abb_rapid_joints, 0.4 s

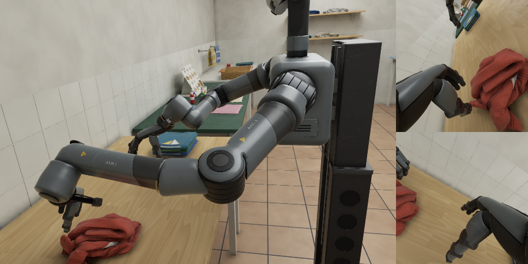R joints 63 28 -72 107 23 -85 96, 558 96 172, 12 15 -98, 99 -6 11, 96, tips 17 -13 122, 29 106 123, 6 107 125, -18 107 121. L joints 33 61 -20 74 100 -64 -78, 659 401 124, 34 1 -94, -33 94 -11, 45, tips 17 -16 123, 26 -77 125, 6 -78 124, -15 -78 121. Torso joints 667. Base. Camera 131 971 586, 24 -91 -33, -97 -23 -7
T_ROB_R: MoveAbsJ [62.7,27.8,-72.2,107.1,23.2,-85.3,96.1], vmax, fine, tool0;
T_ROB_R: g_MoveTo 96.0;
T_ROB_R: Set_thumb [16.9,-12.7,121.9];
T_ROB_R: Set_index [29.1,106.0,123.5];
T_ROB_R: Set_middle [5.6,107.0,124.6];
T_ROB_R: Set_ring [-18.0,106.8,121.1];
T_ROB_L: MoveAbsJ [33.1,60.8,-20.3,73.6,99.9,-63.8,-77.6], vmax, fine, tool0;
T_ROB_L: g_MoveTo 44.8;
T_ROB_L: Set_thumb [17.1,-16.3,123.3];
T_ROB_L: Set_index [26.3,-77.4,124.7];
T_ROB_L: Set_middle [5.6,-77.7,124.4];
T_ROB_L: Set_ring [-15.3,-77.8,121.1];
Set_torso [667.1];
Set_base [0.0,0.0,0.0];

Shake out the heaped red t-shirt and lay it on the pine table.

T_ROB_R: MoveAbsJ [65.9,19.3,-73.3,105.2,30.0,-94.5,92.9], vmax, fine, tool0;
T_ROB_R: Set_thumb [16.8,-12.7,121.9];
T_ROB_R: Set_index [29.1,105.9,123.5];
T_ROB_L: g_MoveTo 45.2;
T_ROB_L: Set_thumb [17.2,-15.9,123.3];
T_ROB_L: Set_index [26.3,-78.4,124.7];
T_ROB_L: Set_ring [-15.8,-78.4,121.1];
